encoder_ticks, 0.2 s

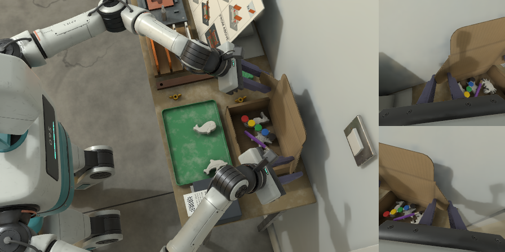R joints 83 29 -63 74 -125 67 27, 741 -155 936, 73 19 -66, 25 -97 0, 35. L joints 88 23 -72 77 -131 72 46, 726 101 936, 75 -9 -66, -12 -99 0, 35. Torso joints 203. Base. Camera 439 -408 2033, 5 35 -93, 99 -17 -1
2993,2378,1333,2894,628,2809,2361,35,3048,2305,1233,2919,561,2863,2574,35,203,0,0,2048

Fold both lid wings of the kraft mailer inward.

3020,2331,1312,2874,589,2889,2466,34,3073,2237,1222,2863,548,2948,2654,34,203,0,0,2048
